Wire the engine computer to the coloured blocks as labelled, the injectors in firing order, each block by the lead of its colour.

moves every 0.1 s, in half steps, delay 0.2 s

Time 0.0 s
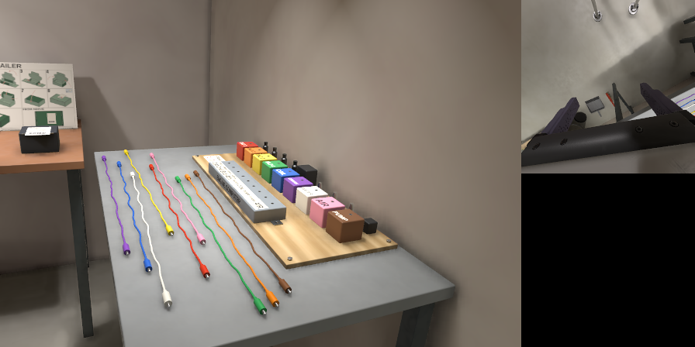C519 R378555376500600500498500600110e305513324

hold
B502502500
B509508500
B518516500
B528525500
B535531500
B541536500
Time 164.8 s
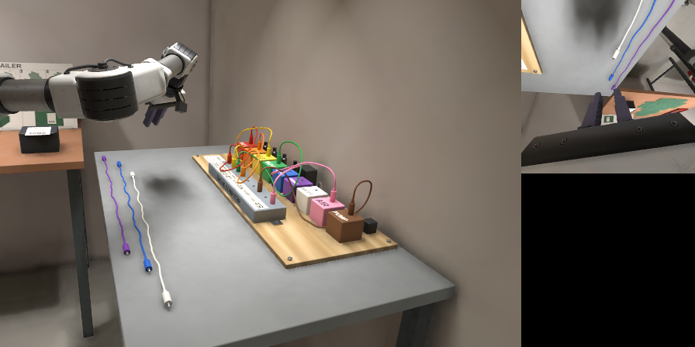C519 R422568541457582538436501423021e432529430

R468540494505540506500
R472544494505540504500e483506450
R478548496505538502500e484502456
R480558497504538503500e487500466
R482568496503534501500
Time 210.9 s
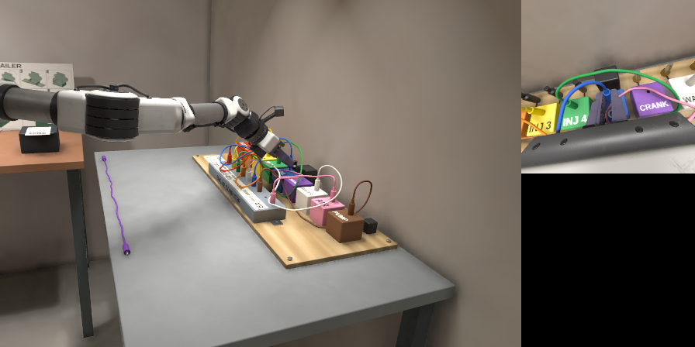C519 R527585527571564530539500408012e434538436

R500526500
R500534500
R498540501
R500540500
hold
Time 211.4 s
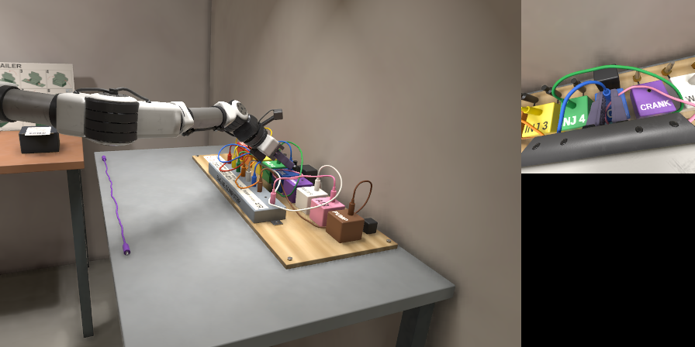C519 R527587527572562530539500408012e434540436

R500532500498500505500
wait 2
R500520500
R500510500
R498502501
R498496501499500503510
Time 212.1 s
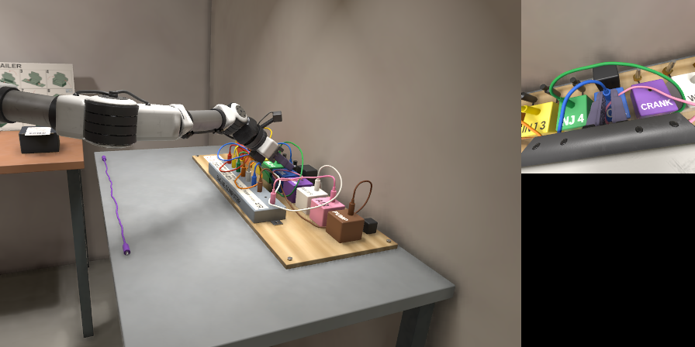C519 R527588527572562530539500408012e434540435

R498494501
hold
hold
hold
hold
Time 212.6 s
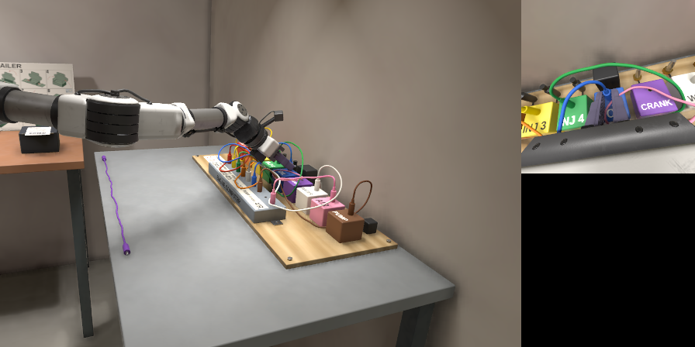C519 R527587527571563530539500408022e434540436

R499500498
R485486492
R469468487
R453444479
R444426475e487446448
R444410475497494504500e482432448
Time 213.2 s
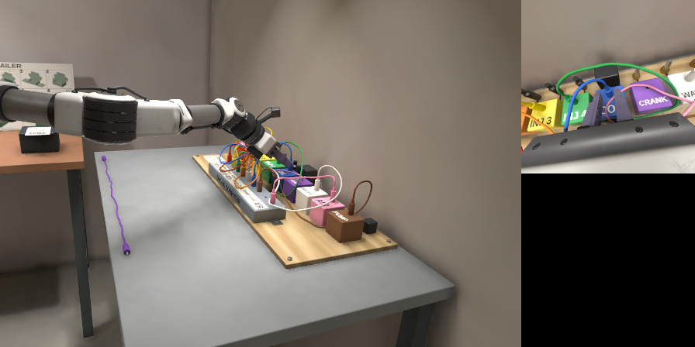C519 R521581525571563530539500408022e433536430

R447408476496486509500e481434454
R451418471493478513500
R453432466492470515500
R451452458490466516500
R452466451489466517500
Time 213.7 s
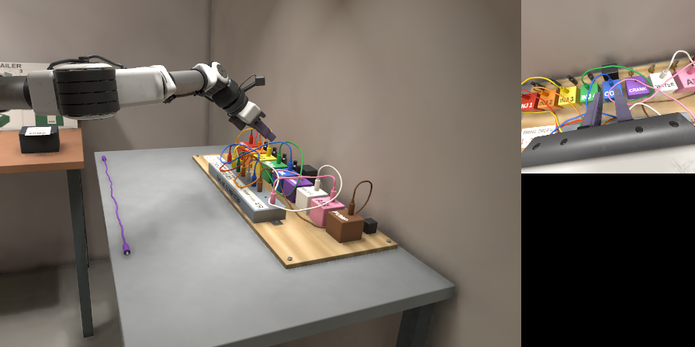C519 R509561518564568535549499413022e427521417

R452480446487466518500
R451486444484466517500
R450492443483466515500
R451494440483466515500
R451498440481468516500
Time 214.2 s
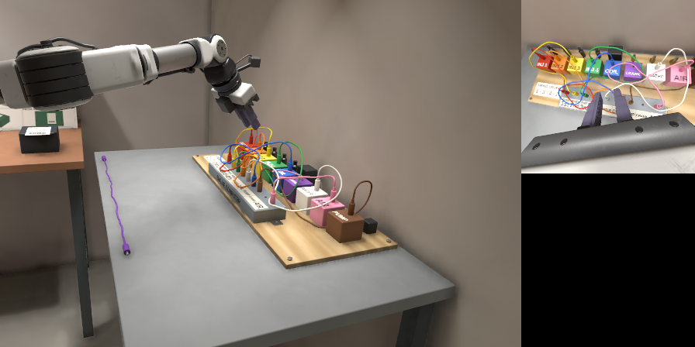C519 R496555505541581542572499431022e421518406

R453502439481468515500
R453504439478468514500
R452504437478470514500
R451506440477470512500
R453508439476470510500
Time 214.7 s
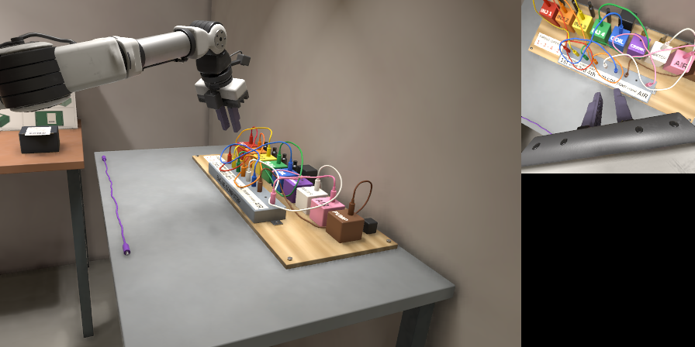C519 R484555490519591535589499454022e416517399

R453508439473472509500
R454508438472472508500
R453510439472472508500
R454512438471474506500
R454514438471474504500
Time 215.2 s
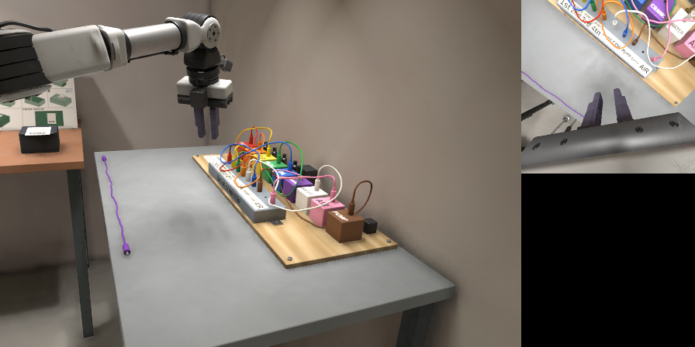C519 R470557472504599515598499481022e411513394

R454516438471474504500
R454516441470474502500
R455520440469476500500
R456522442468476499500
R456524442468478499500
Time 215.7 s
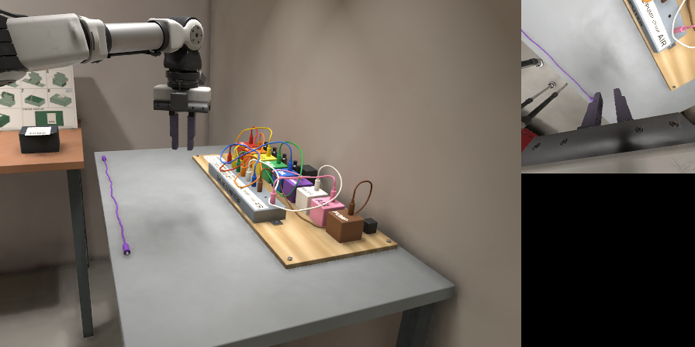C519 R458561457501599489600499504022e405507390

R457528443469478496500
R458534445468478494500
R460538449468478494500
R462542452469478492500
R465550455469480492500
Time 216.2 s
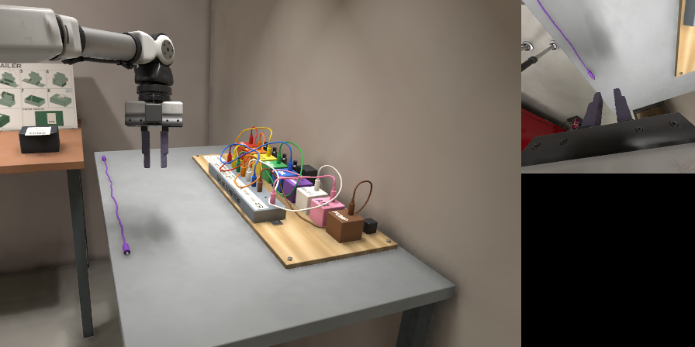C519 R448568444509593465598499522022e399502386

R469558458469482489500
R474572464472484490500
R476582472478486491500
R485576483487492496500e531536508
R494558492495496498500e523536501
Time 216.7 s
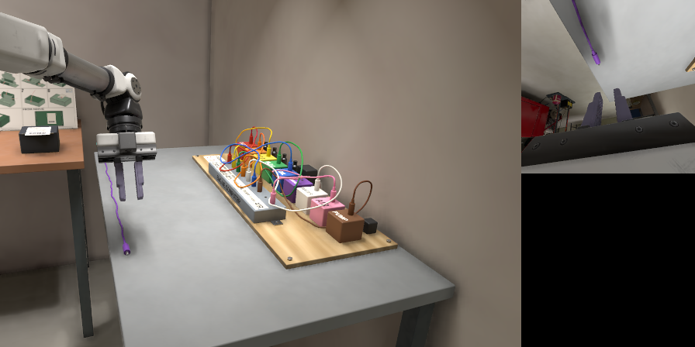C519 R440583433524579444592499538022e400503387

R499532498
hold
hold
hold
R500518500500502500500
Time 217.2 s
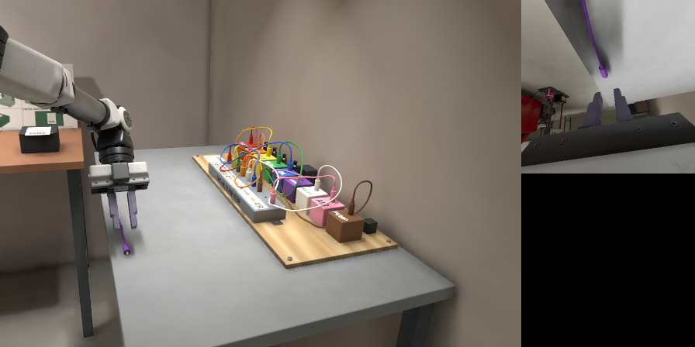C519 R439593431527577441591500541022e403508388

R500534500
R501544502500502500500
R501540502
R500534500
R500528500
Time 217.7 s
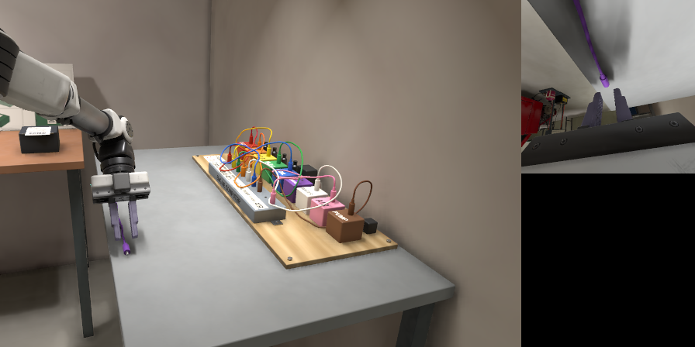C519 R439602431526576441592500540022e407513389

R500522500
R500516500
hold
hold
hold
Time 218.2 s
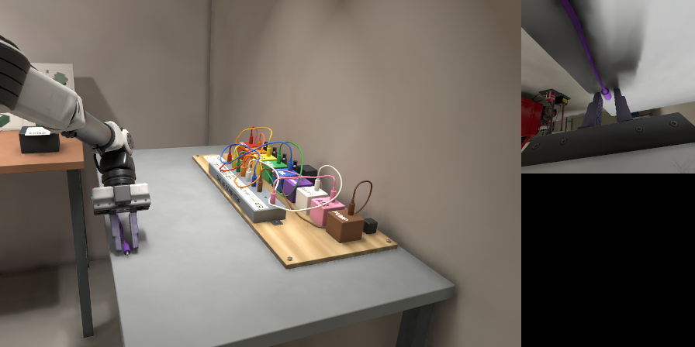C519 R439605431526576441592500540022e408516389

R500504500502502499478
hold
hold
R500504500501500502500
hold
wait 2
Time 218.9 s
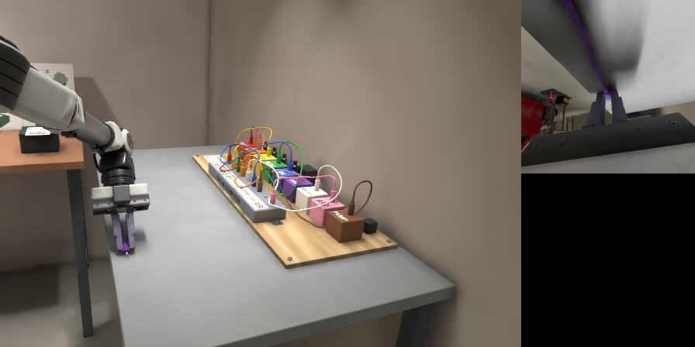C519 R438605431525576440592500539012e408516389

hold
R506482503
R510456506503502501500
R514424511505510502500e480462492
R519408515511518503500
R521410518516526505500
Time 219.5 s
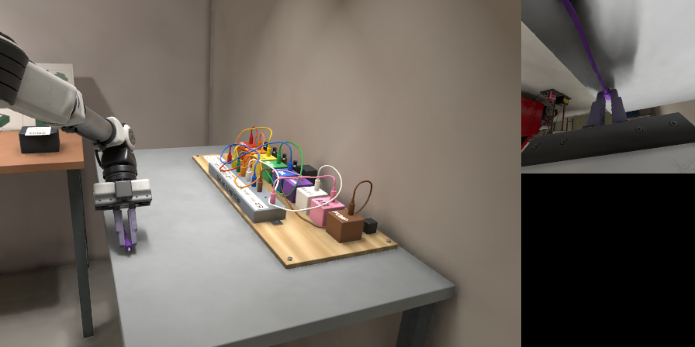C519 R440600432524577441593500538012e406511389

R521422518519532506500
R520430517521534505500
R520432517522532504500
R520432517523532501500
R521432518523532501500
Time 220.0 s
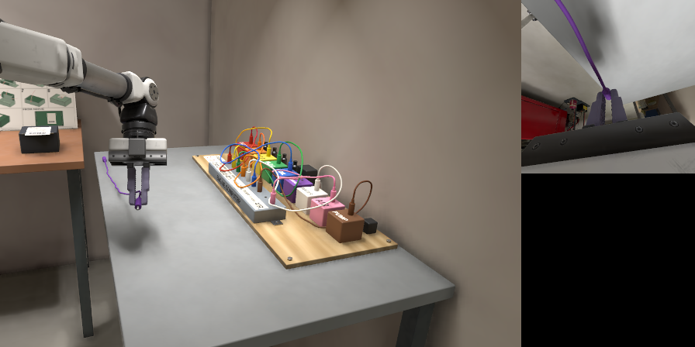C519 R445577437505588452599500511012e402505387

R522432520524532499500
R525434523524532499500
R529436526525532496500
R531440529525530496500
R534444532526530493500
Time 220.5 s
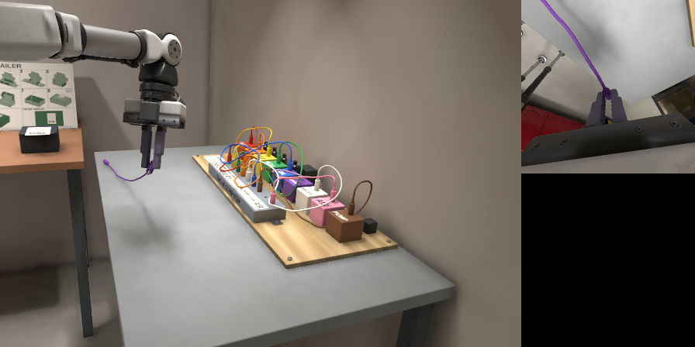C519 R451561442496595470599500485012e400502387

R538446534525530492500
R540452538526530489500
R544456542526528489500
R548464545526528489500
R552470548525528487500
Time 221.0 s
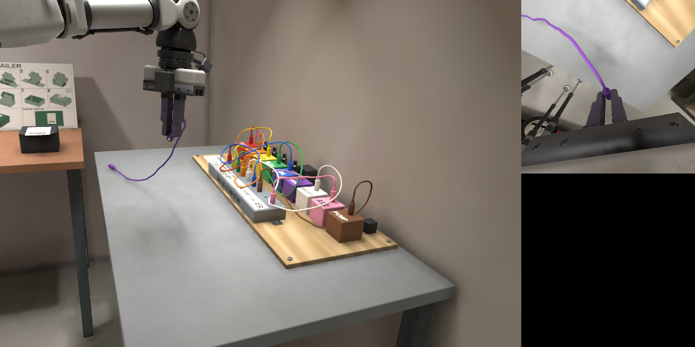C519 R460547451498600494591499459012e401501389

R551478550526528484500
R554482551525526483500
R556490552524526481500
R556496552523526479500
R557500549522526477500
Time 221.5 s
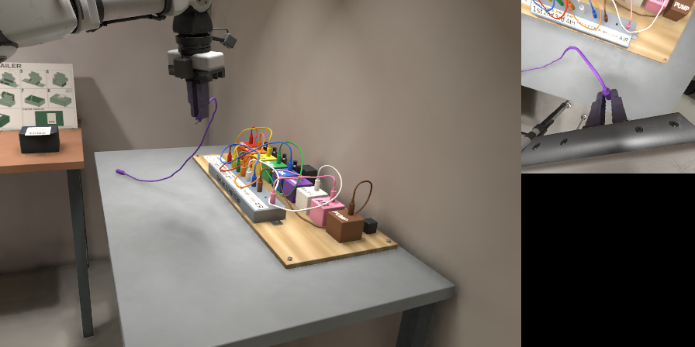C519 R474540463512598515579500438012e406503392

R559504548522526477500
R560512546521524476500
R559520544522524473500e513530500
R559530539520524474500
R558540533519524472500
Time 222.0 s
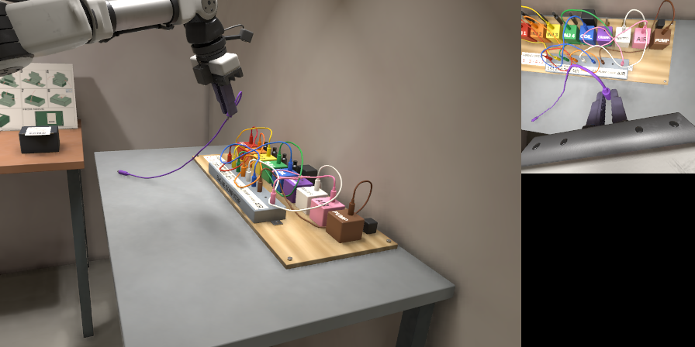C519 R489541476535589528562500422012e409508393

R552548527518522470500
R547556521516522469500
R543572518515520472500
R541590517512518476500
R532604515509510482500
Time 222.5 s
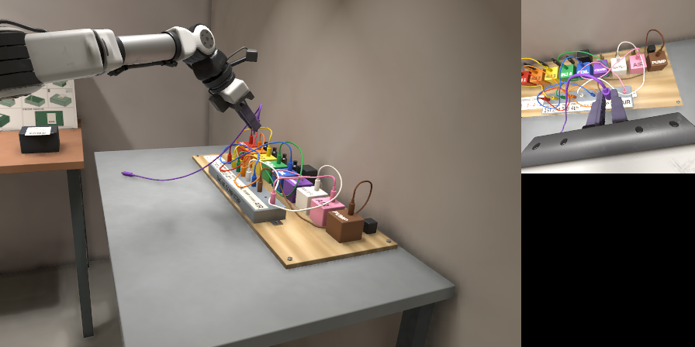C519 R503553483562572531545499411012e412516393

R523610510
R514608506501502497500
R509600504
R504580503
R500554500e502530504
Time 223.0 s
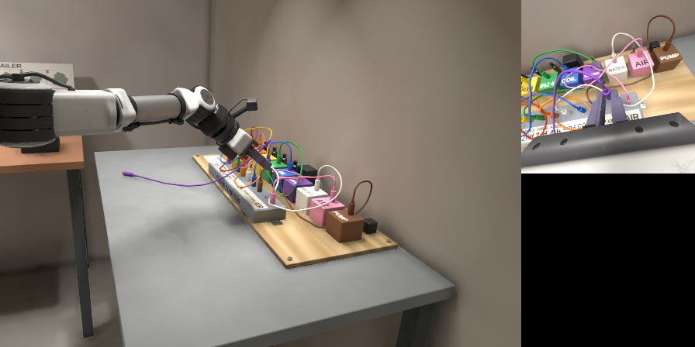C519 R509579486571564530539500408012e416535395

R500526500
hold
hold
R499500498
hold
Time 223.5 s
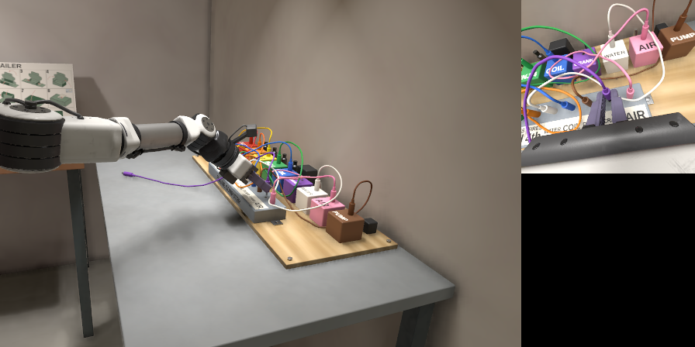C519 R510589486571564530539500408012e416539396

hold
hold
R499500498
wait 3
R499502503
R498506505
R498508505
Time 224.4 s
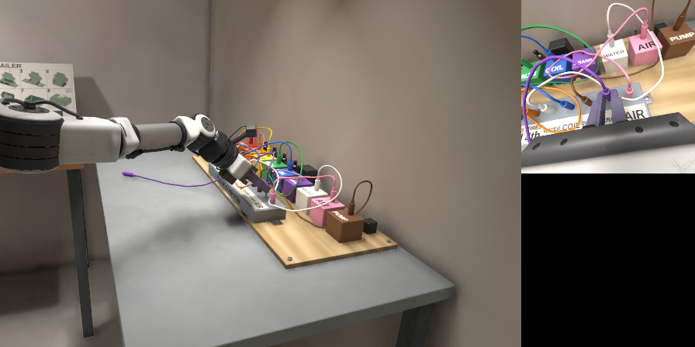C519 R509589486571564530539500408012e416540396

R498510501
R500512500
R500516500
R500520500
R500526500
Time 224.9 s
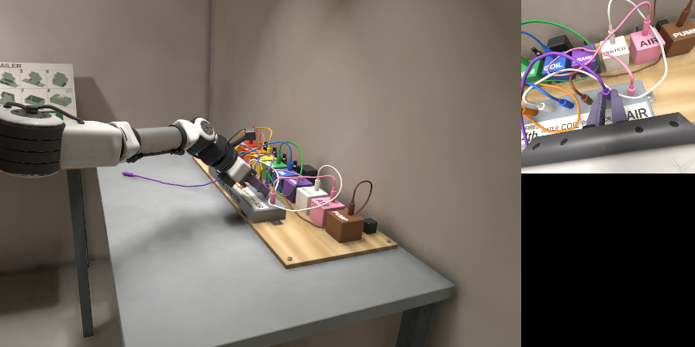C519 R509592487571564530539500408012e416542396

R500530500
R500534500
R500532500
hold
hold
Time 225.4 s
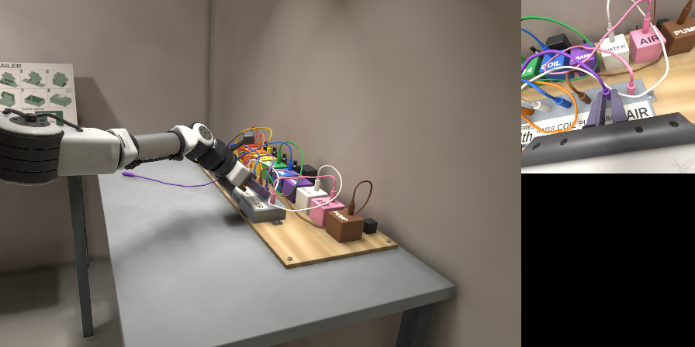C519 R509593487573562530539499408012e416545396

R500522500
R500512500
R500502500
R500496500498500505510e503482501
R500494500499500503500e504484503
Re504486503
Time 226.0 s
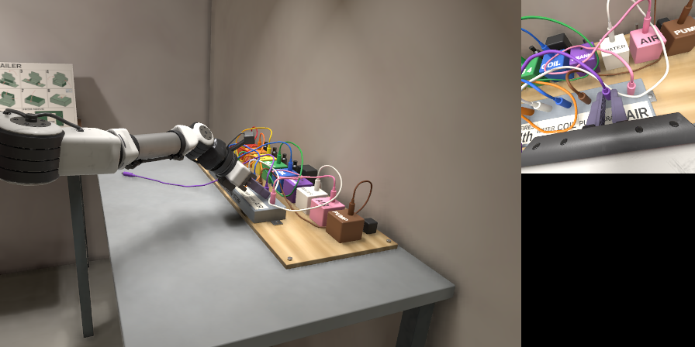C519 R509593487571564530539500408012e416543396

hold
R496498500
R483484493
R468466485
R452440477
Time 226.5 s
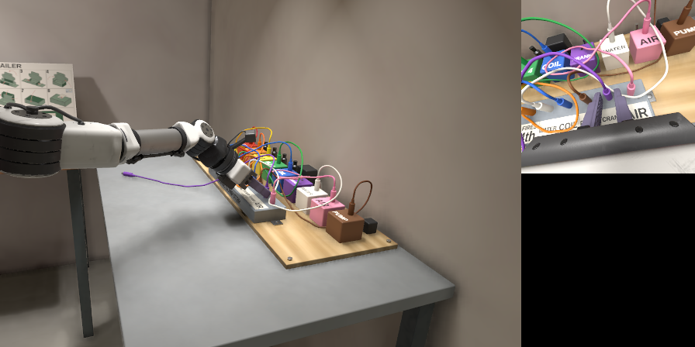C519 R508592486571564530539500408022e416541395

R442422476
R441410474496502509500
R444406479493504517500e477402485
R444416493489508526500
R442432505488510533500
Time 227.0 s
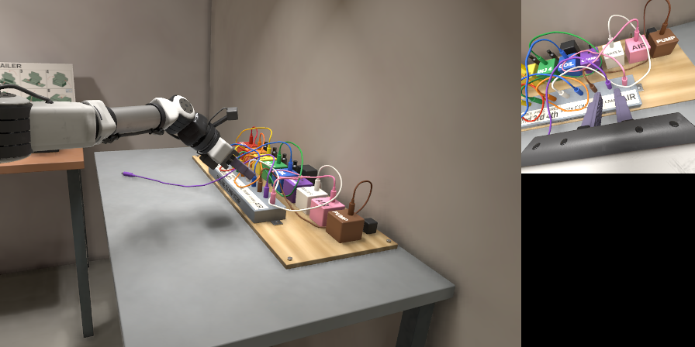C519 R496574481569567528538500408022e408526387

R436452524486510539500
R432466533486512539500
R425476543488512538500
R426484548488512538500
R426490549491514539500
